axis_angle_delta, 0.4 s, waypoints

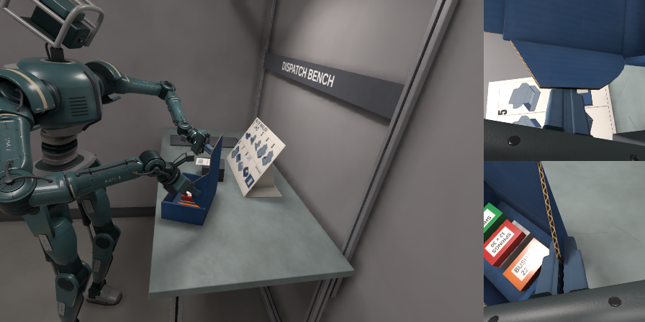R 574 -148 160, 51 53 -68, 73 -68 1, 2. L 582 161 172, 84 -44 -31, -28 15 -95, 0. Base. Camera 743 -903 648, -3 91 -41, 99 10 14

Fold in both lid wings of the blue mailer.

right position: -0.5 1.1 -0.2; rotation: -0.02 0.00 -1.00 16.5; gripper: 0.3
left position: -0.8 -1.7 0.0; rotation: -0.01 -0.02 1.00 6.2; gripper: 0.0
base: 0.0 0.0 0.0
